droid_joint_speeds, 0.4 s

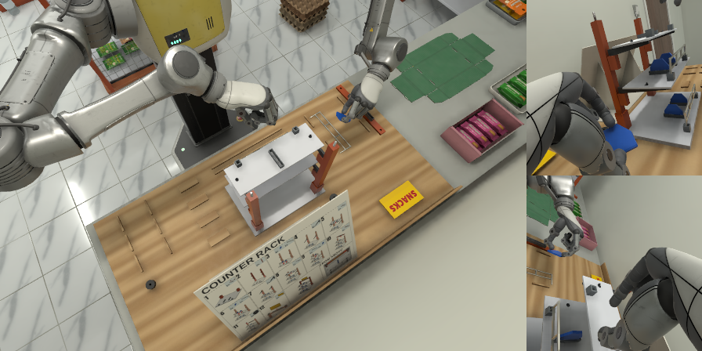R joints 85 59 -80 143 40 -54 61, 500 9 1109, 27 13 -95, 48 84 25, 16, tips 15 27 134, 16 73 136, 6 47 80, -11 43 71. L joints 70 88 -115 113 32 30 56, 526 291 935, -2 -55 -83, -65 64 -41, 19, tips 16 -26 122, 18 -74 124, 7 -48 68, -11 -46 60. Torso joints 733. Base. Camera 832 -191 1701, -33 19 -92, 54 84 -2

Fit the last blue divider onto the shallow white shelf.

[-0.62, -0.59, -0.06, -0.05, -1.20, -0.10, 0.11, 0.95, 0.001, 0.006, 0.000, 0.001, -0.007, -0.001, 0.000, 0.002, 0.001, 0.000, 0.000, 0.000, -0.18, 0.15, 0.04, 0.38, 0.07, 0.23, -0.27, 0.96, 0.000, 0.000, 0.000, 0.000, 0.000, 0.000, 0.000, 0.000, 0.000, 0.000, 0.000, 0.000, 0.001, 0.000, 0.000, 0.000]
